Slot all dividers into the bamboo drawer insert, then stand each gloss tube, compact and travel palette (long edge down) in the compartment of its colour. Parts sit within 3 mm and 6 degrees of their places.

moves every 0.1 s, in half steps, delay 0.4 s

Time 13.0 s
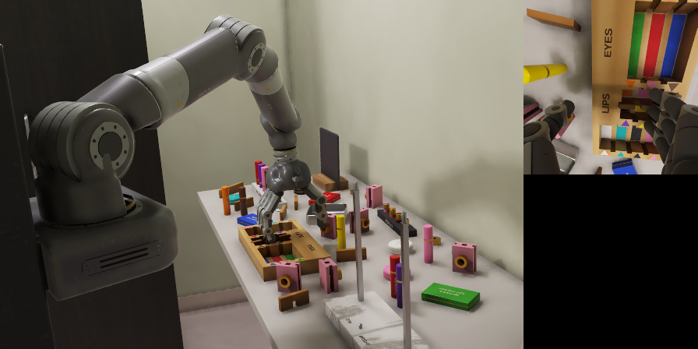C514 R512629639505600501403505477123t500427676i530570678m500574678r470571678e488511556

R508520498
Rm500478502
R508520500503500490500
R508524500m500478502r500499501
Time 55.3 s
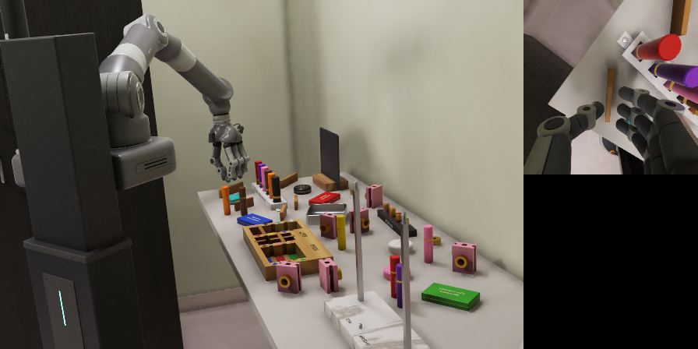C514 R463627781505600495576493436020t500477676i530521678m500521678r470521678e418505710

R498512498500502500500
R494524496
R496530496
R498526498
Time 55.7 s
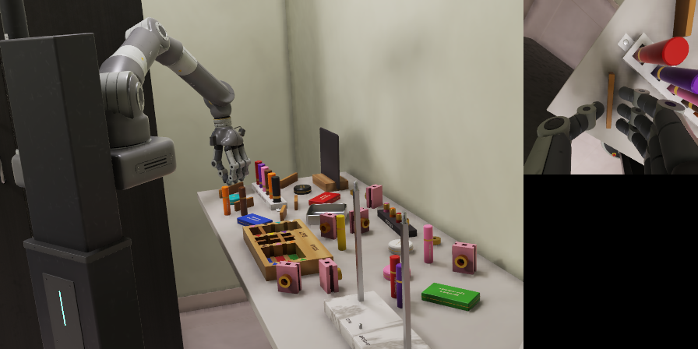C514 R463629781505600496576493435020t500477676i530521678m500521678r470521678e419508711

R500516500
hold
hold
Rt500504500i500496500m500496500r500496500
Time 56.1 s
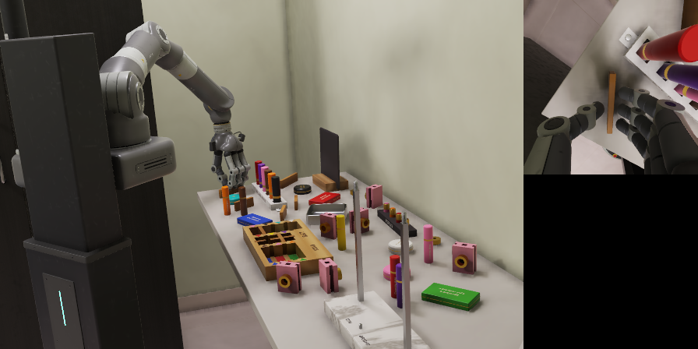C514 R462634781505600495575493435020t500477676i530521678m500521678r470521678e419510712

Ri500495500m500495500r500495500
Rt500504500m500495500r500495500
Rt500504500i500495500m500495500r500495500
Rt500504500i500495500m500495500r500495500
Rt500504500i500495500m500495500r500495500
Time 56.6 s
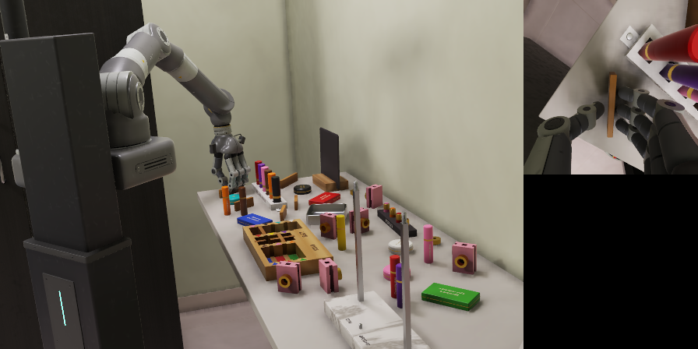C514 R462636781505600496575493435018t500478676i530520678m500519678r470519678e419512712

Rt500501500i500495500m500495500r500495500
Rt500503499i500499499m500498499r500498499
Rt500510496i500496498m500495498r500496498
Rt500518492i500493496m500492496r500493496
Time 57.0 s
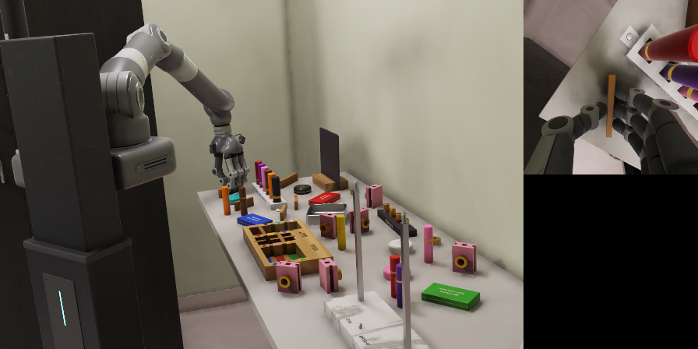C514 R462636781505600496575493435008t500482676i530514678m500514678r470514678e419512712

Rt500519491i500491496m500491496r500491496
Ri500490496m500490496
hold
hold
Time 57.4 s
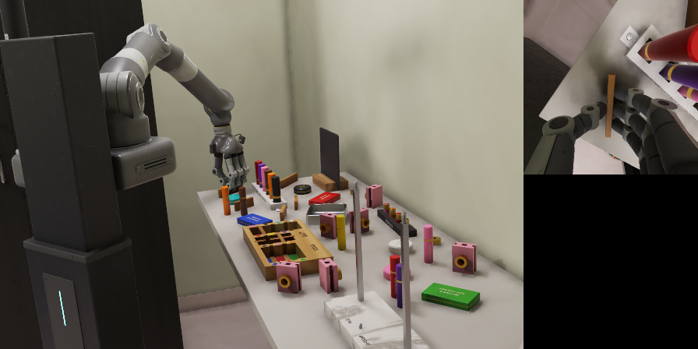C514 R462636781505600495575493435006t500483676i530513678m500512678r470512678e419511712

R500478500
R500452498
R503422490
R505404482500498498500
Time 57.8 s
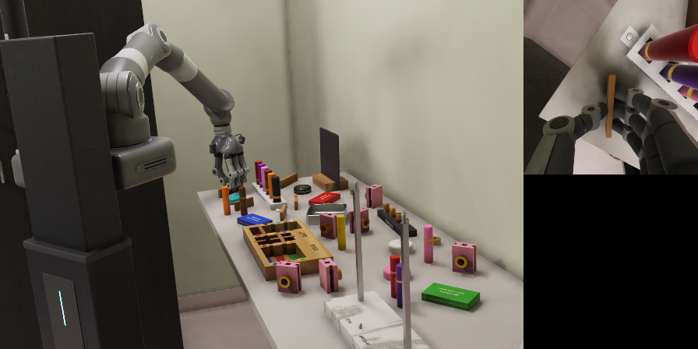C514 R462636781505600496575493435004t500484675i530512678m500512678r470512678e419512712

R508400468498494500500
R511408451498492500500
R520424431498490500500
R523440415498486500500
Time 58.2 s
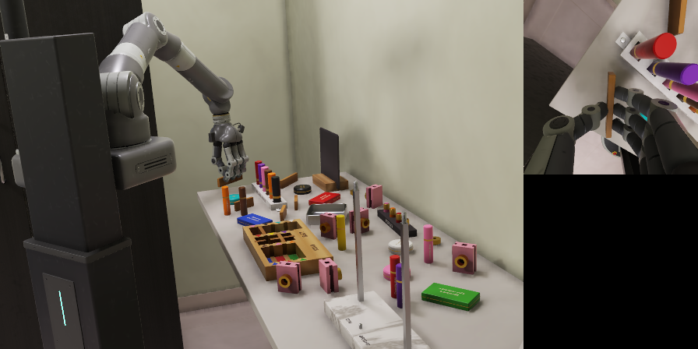C514 R462626780505600496575494435004t500484675i530512678m500512678r470512678e418504710

R525462405498486500500
R526482399498484500500
R528498395498484500500
R528508395498484500500
